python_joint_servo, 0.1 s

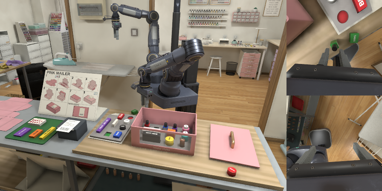R joints 26 -3 24 78 -19 104 -6, 345 -343 433, 0 0 -100, 0 -100 0, 110. L joints -97 -34 -96 138 -66 62 65, 277 277 94, 0 0 -100, 33 -94 0, 29. Torso joints 563. Base. Camera 600 1376 655, -25 -88 -40, -96 27 0
right.servo_j([0.448, -0.058, 0.419, 1.362, -0.335, 1.809, -0.112])
right.gripper.move(0.110)
left.servo_j([-1.694, -0.588, -1.680, 2.406, -1.148, 1.082, 1.129])
left.gripper.move(0.029)
torso.move(0.563)
base.move(0.000, 0.000, 0.000)

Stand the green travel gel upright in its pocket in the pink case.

left.servo_j([-1.727, -0.604, -1.726, 2.411, -1.184, 1.069, 1.155])
